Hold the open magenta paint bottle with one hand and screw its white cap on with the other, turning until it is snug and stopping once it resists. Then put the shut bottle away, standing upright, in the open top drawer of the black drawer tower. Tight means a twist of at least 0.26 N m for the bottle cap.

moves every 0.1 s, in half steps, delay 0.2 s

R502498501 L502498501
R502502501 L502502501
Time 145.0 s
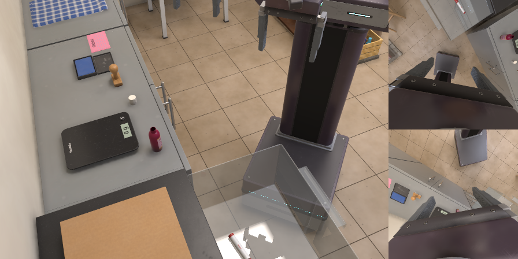C550 R490655487500600500590500457110e534550515 L544652430500600500410500543110e595563461

R502508499e500510500 L502510501e500510500
R502518499e502522501 L504520501e500522500
R504528501e502532501 L504528499e502532499
R504538501e500538500 L502536499e500538500
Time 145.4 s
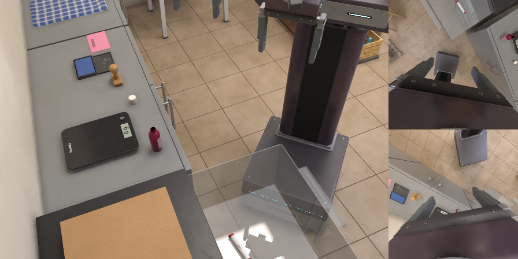C550 R490657487500600500590500457110e534551515 L544654430500600500410500543110e595564461

R502546501e498542499 L502546501e498542499
R502550499e495544497 L502552501e498544499
R502546499e498544499 L502546501e500542500
R502544501e500544500 L502544499e500542500
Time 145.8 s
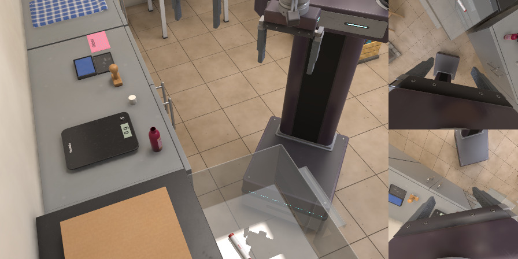C550 R491666487500600500590500457110e533559515 L544663430500600500410500543110e595571461

R502542501e500542500 L502542499e500542500
R502538501e501542502 L502538501e500542500
R502538501e502542501 L502538501e501542502
R502540501e500544500 L502542501e500542500
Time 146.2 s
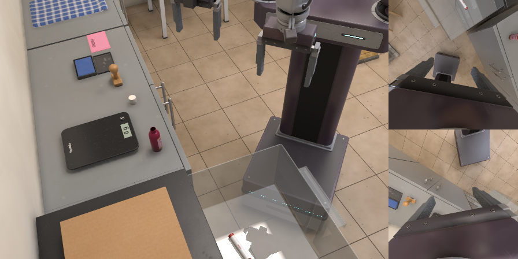C550 R490676487500600500590500457110e533568515 L544673430500600500410500543110e595581461

R502540499e500542500 L502542499e500542500
R502538499e502542501 L502538499e502540499
R502540499e502542499 L502538501e502542499
R502542501e500542500 L502542501e500542500
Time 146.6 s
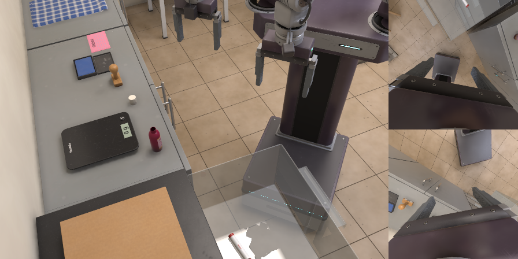C550 R490685487500600500590500457110e533577515 L544682430500600500410500543110e595590461

R502540501e500542500 L502540501e500542500
R502538501e502542501 L502540499e500542500
R502540499e502542501 L502540499e502542499
R502542499e500544500 L502542501e500542500
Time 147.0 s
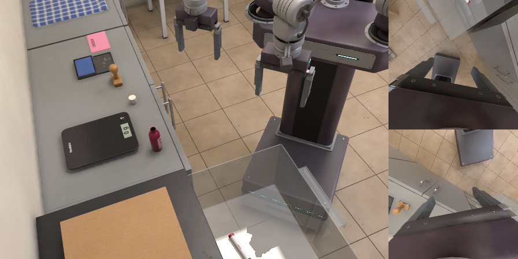C550 R490694487500600500590500457110e533586515 L544690430500600500410500543110e595598461

R502542501e500544500 L502542501e500542500
R502540501e500542500 L502542501e500542500
R502538501e502542501 L502538501e502540499
R502540499e500542500 L502540499e500542500
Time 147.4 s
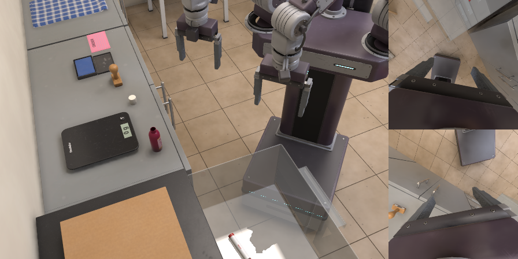C550 R490703487500600500590500457110e533595515 L544700430500600500410500543110e595608461

R502538499e502542501 L502538499e502542499
R502532499e506542505 L502532499e502540501
R502522501e507532504 L502522501e505532503
R502510501e503518503 L502512501e502516501
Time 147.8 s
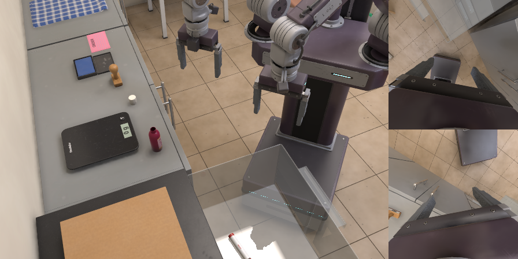C550 R490711487500600500590500457110e533604515 L544708430500600500410500543110e595617461

R502502501
hold
hold
hold
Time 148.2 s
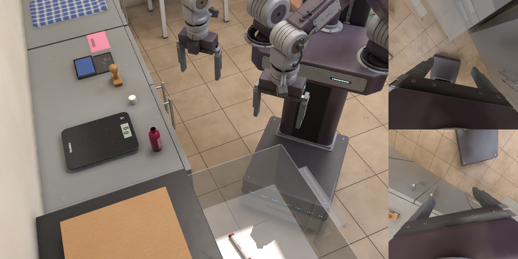C550 R490713487500600500590500457110e534608515 L544710430500600500410500543110e595621461

hold
R494500500500490500500 L486500496496504507500
R482500497500482500495 L467500487491508513496
R476500497501476502500 L444498481487512520500
R472500496501472502491 L429496477483514526492
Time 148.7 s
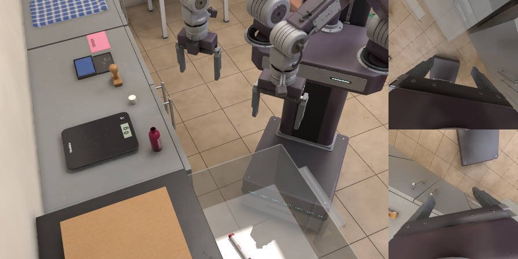C550 R489713487500600500592500461110e533608515 L542710429497600498411498545110e595621461

R467500493500464500500 L413488474478518532500
R458500494500458500495 L404482472477520534496
R452502493500452500500 L401474475475522537500
R450502492499448502495 L400466478473522537496
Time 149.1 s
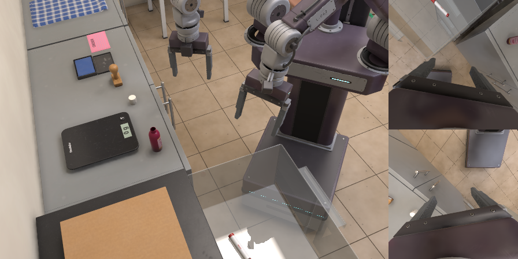C550 R482714485501600500599500484096e529610513 L525709425478597487418488555098e593622462

R447500491499448502500 L401458481472520538500
R447500491501448502495 L404450487472520538497
R448500493501446502500 L408442492472520538500
R448500493499446502495 L412436493470518538496
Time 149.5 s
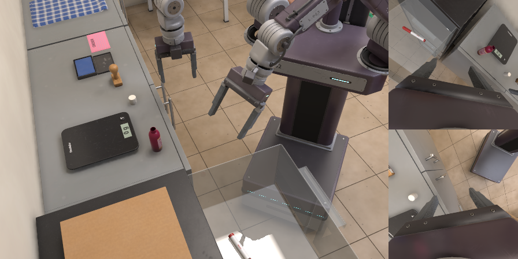C550 R471714484500600500598500521086e521613510 L504702420452584476431480570091e591623463

R448500493499446502500 L416430500469518536500
R447500491501446502495 L420424505469518536496
R448500493500446500500 L425418508470516538500
R448500493500448500495 L431422512470516538495
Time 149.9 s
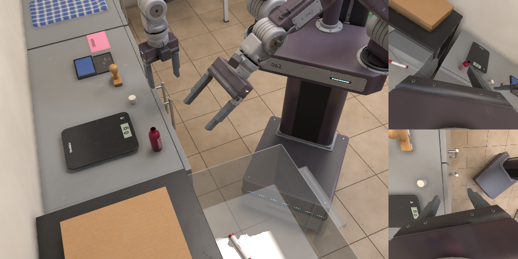C550 R459715482500600500582500557076e512618507 L486689420429563469447481582083e589624465

R448502493499448502500 L433458522468516534500
R450500492499448502496 L437504527471516527497
R452500491499450502500 L451548525476512518500
R454500493501454502496 L467576522483510507500
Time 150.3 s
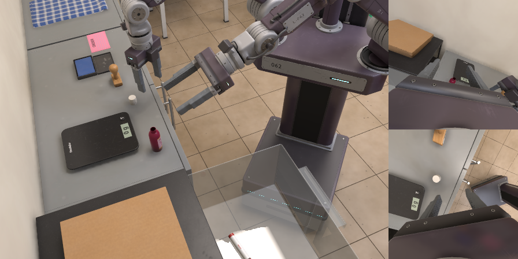C550 R448715480500600500554500584067e504624505 L471678423413536467461488591075e586626466

R460500493501460502500 L481586520490508501500
R467500495501466502500 L491580517494506500500
R476498497498474501500 L498570515494504500500
R480498497498480501497 L502558514496504499497
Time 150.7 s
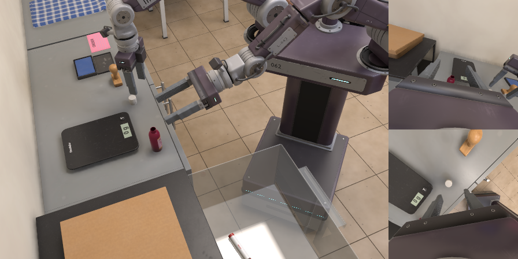C550 R438716479500600500525500597063e497632503 L464694427409529470467497594075e577637465

R483498499501482502500 L501542512498502499500
R485500498501482502500 L502528508499502498500
L503514503
R500498500
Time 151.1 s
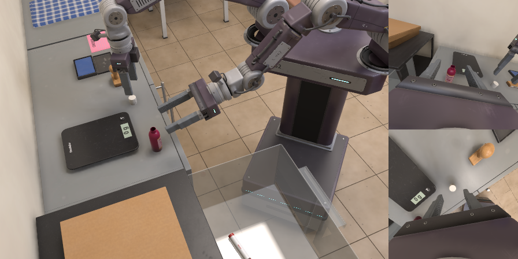C550 R434716478500600500509500600060e493637502 L463705430409529471469500595072e572644464

hold
hold
hold
hold
hold
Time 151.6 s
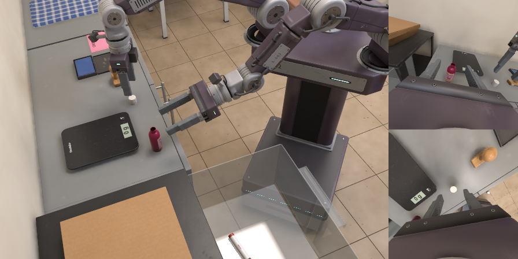C550 R433716478500600500506500600060e492638502 L463707430409529471470500595072e571645464

R502496501 L502496501
L505494503
R504496501
hold
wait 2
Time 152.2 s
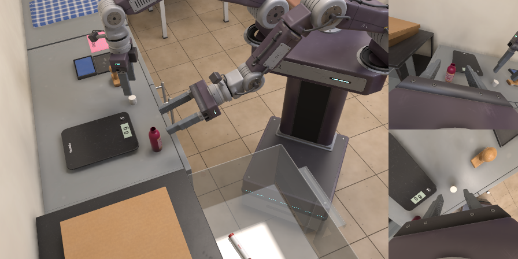C550 R433716478500600500506500600060e492638502 L464706430409529471470500595072e572644464

R501508502500500500497 L491512497498500499497
R501522502500500500490 L479528494498500499492
R501538502 L468544491
R501546502500500500495 L461552487500500500495
R501546502 L461554487
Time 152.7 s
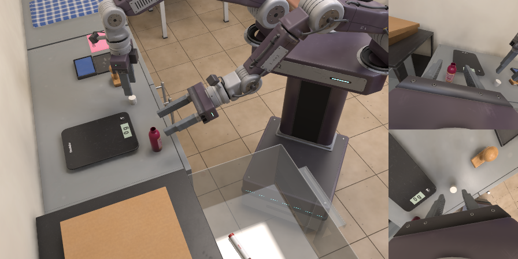C550 R433718478500600500506500600050e492639502 L461709429409529471470501595064e570648464

R501542502 L463550488
R501534504 L470540490
R501524502500500500497 L479530494
R501514502 L491516497
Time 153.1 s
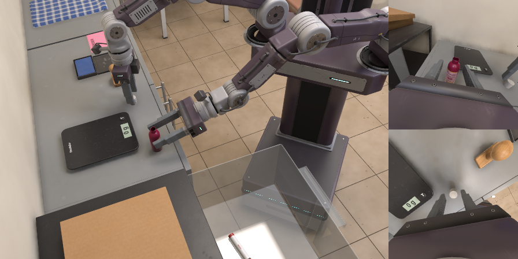C550 R432728478500600500506500600045e490642501 L452720427409530471470501595059e565664462

L496508499501498502497
R502500501
L502498501500500500500
hold
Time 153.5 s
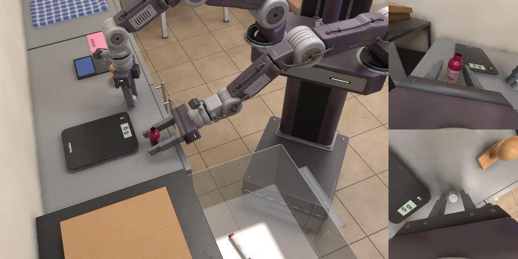C550 R432732479500600500506500600042e489644501 L449725426409529471469500595059e564673462

R504498501500500500472 L504496499500500500468
hold
hold
hold
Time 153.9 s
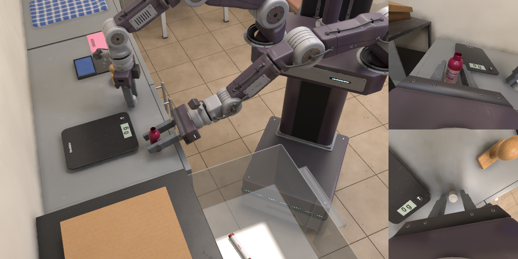C550 R432732479500600500506500600042e489644501 L449725426409530470469500595031e564673462

L502498501
L502498501500500500490
R502494501 L502496501
R502478501 L504482505
R502458499 L503470512500502500500
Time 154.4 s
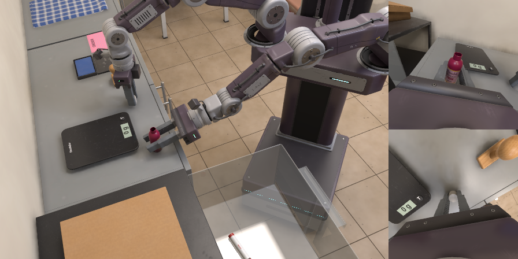C550 R432732479500600500506500600023e489644501 L448725425409530470469501595031e564673462

R502432501 L508468535500506500500
R504412501 L511472557500508500500
R509398495500498500500 L509482566500510500500
R517396487500494500500 L507492560500510500500
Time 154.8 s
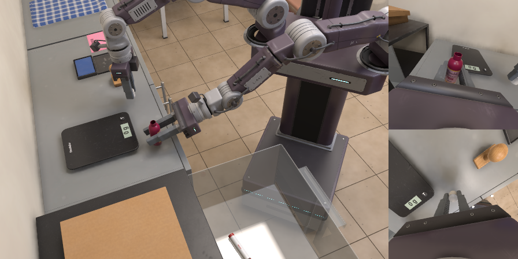C550 R432722479500600500506500600023e490641501 L449721430408530473472501596031e564668463

R532404468500490500500 L507498546
R547422448499484498500 L505496532501504502500
R564450433499480498500 L505498517
R572474425500476500500 L502498508500502500500
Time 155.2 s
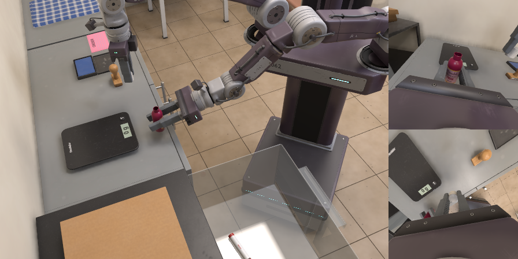C550 R436701474500600500501500600023e494636501 L451719441407530477477500597031e564661468

R575490422500476500500
R572498425499476498500
R562500434499480498500
R552500445498482499500
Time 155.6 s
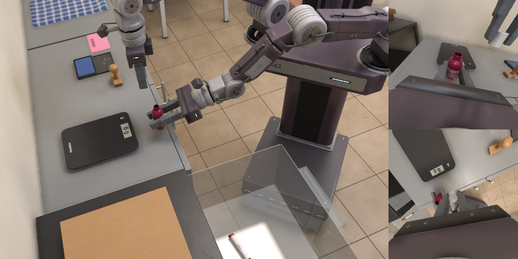C550 R450697458500600501484499599023e502631494 L451719443407530479478500597031e564660468

R541500461498488499500
R527498473498492501500
R515498487
R507498496500498500500
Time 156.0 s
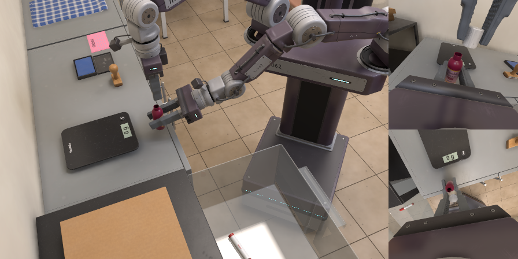C550 R460697447500600500473500596023e507630489 L451719443407530479478500597031e564660469

hold
hold
hold
R500502500
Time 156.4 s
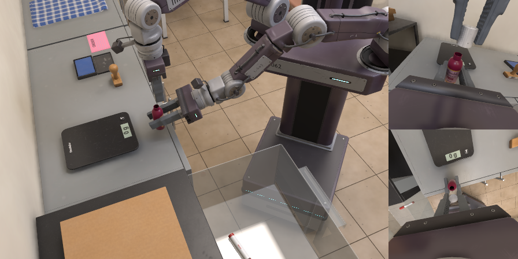C550 R461697445500600500472500596023e508630488 L451719443407530479478500597031e564660469

R493510498
R490518495
R490522495 L502498501
R494522495
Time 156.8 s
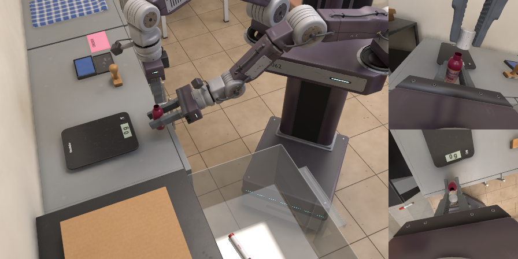C550 R460699445500600500472500596023e507631488 L451719443407530479478500597031e564660468

R498518499
R502514501
R503510503
R502506501
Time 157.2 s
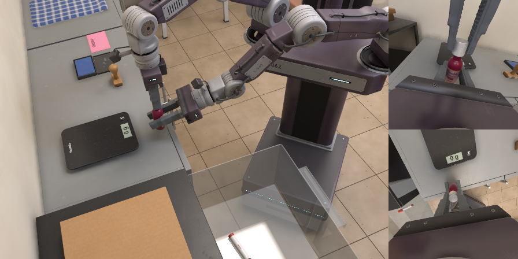C550 R458703444500600500472500596023e506633487 L451719443407530479478500597031e564660469

hold
R502502501
hold
hold
hold
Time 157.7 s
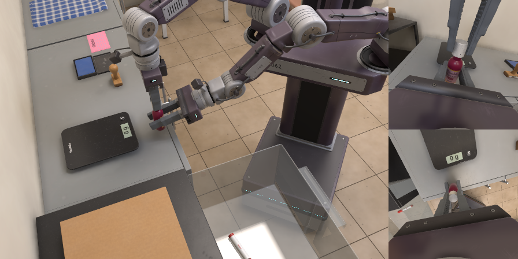C550 R458704444500600500472500596023e506633487 L451720443407530479478501597031e564661469

hold
R502502499
R504500499
hold
R506502500
R507502502
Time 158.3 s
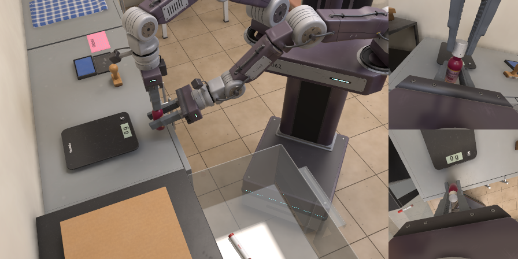C550 R458704444500600500472500596023e506633486 L451719443407530479478500597031e564661469

hold
R506500505
R504500505
R501502504
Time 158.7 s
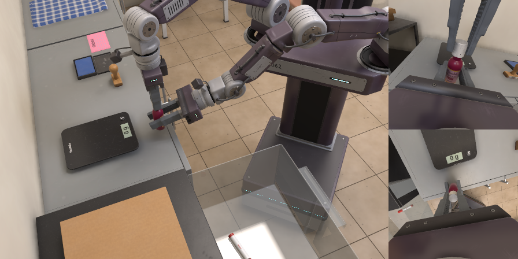C550 R458704444500600500472500596023e506633487 L451719443407529479478500598031e564661468

hold
R501502502
R500500500
hold
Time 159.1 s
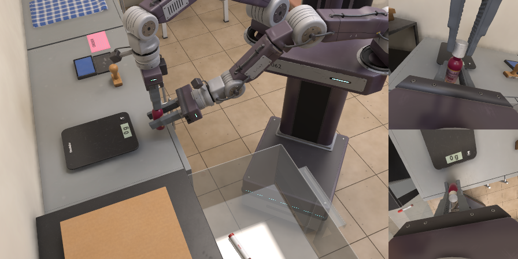C550 R458704444500600500472500596023e506633487 L450719443407530479478501597031e564661469

R502502499
R504500499
hold
R504498501
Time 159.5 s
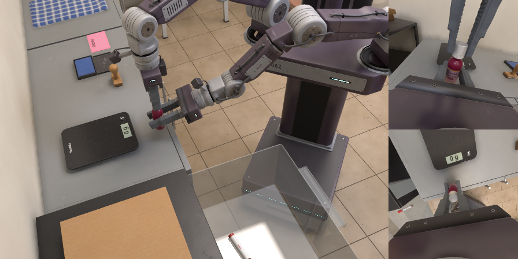C550 R458704444500600500472500596023e506633487 L451719443407529479478500597031e564660469

R505500503
hold
hold
hold
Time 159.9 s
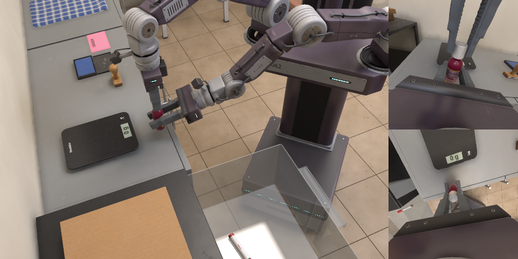C550 R458704444500600500472500596023e506633487 L451719443407529479478500597031e564660469

R502498499
R501500496
R503502497
R506502498
R508500500
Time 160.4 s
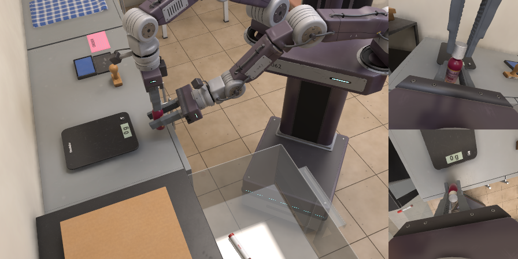C550 R458705444500600500472500596023e505633486 L451719443407530479478500597031e564660468

R509500502
R507500504
R506500505
R502500506
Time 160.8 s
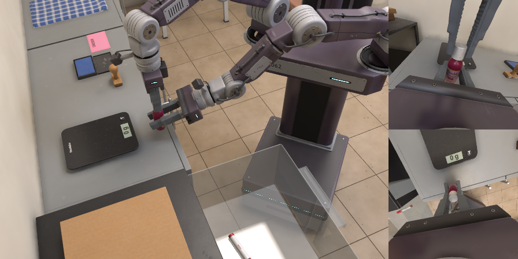C550 R458705444500600500472499596023e506633487 L451719443407529479478500597031e564660468

R502502506
R499502504
R499500502
R499500498
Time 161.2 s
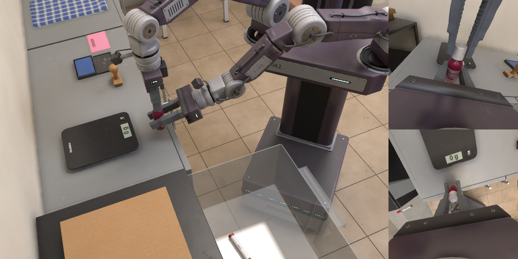C550 R458706445500600500472500596023e506632487 L451720443407530479478501597031e564660469

R499502498
R501502498
R503500497
R504500499
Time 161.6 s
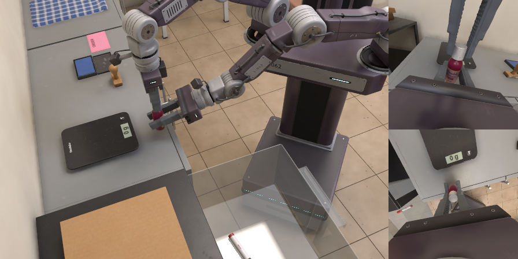C550 R458706444501600500472500596023e505634486 L451720443407530479478500597031e564661469

R504500501
R505500503
hold
hold
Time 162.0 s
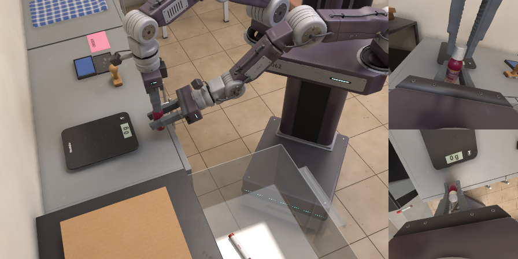C550 R458706444500600500472500596023e506633486 L451720443407530479478500597031e564661468

hold
R502502501499516498500
R502502501499546498500
R502502501500576500500
R504502501500600500500
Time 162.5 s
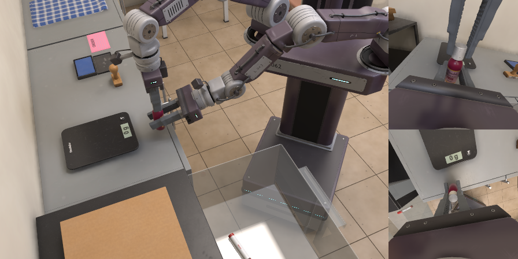C550 R458705444500600500476500597023e506633487 L451720443407530479478500598031e564661469

R504502501500612500500
R504502501500614500500
R504502501500614500500
R504502501500616500500
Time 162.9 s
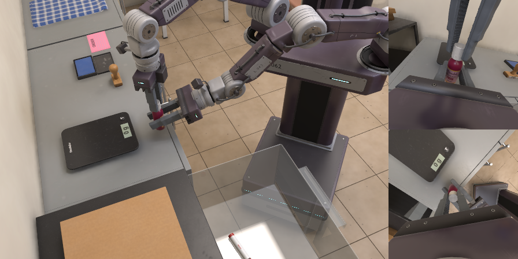C550 R458706444500600500540500592023e506633487 L451719443407530479478500598031e564661469

R502502501499616498500
R502502501499616498500
R502502501500616500500
R504502501500616500500
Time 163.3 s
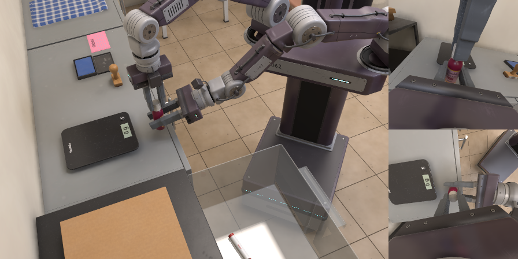C550 R458706444500600500595500533023e506633487 L451719443407530479478500598031e564661468

R504502501500614500500
R504502501499614498500
R504502501499616498500
R504502501499616498500
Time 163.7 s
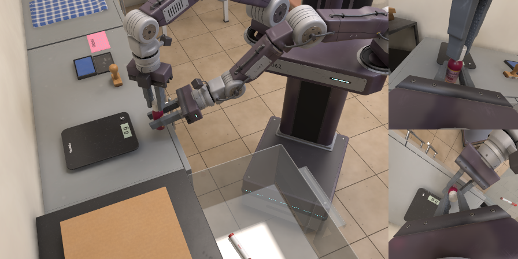C550 R458706444500600500588500452023e506633487 L451719443407530479478500598031e564661468

R505502503500616500500
R505502503500616500500
R504502501499610498500
R504502501499602498500
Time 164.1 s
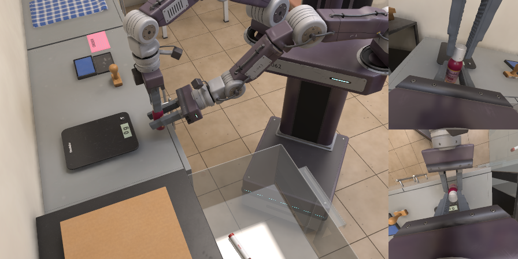C550 R458706444500600500524500403023e506633487 L451719443407530479478500598031e564660468

R504502501499590498500
R504502501499576498500
R504502501499562498500
R504502501500550500500
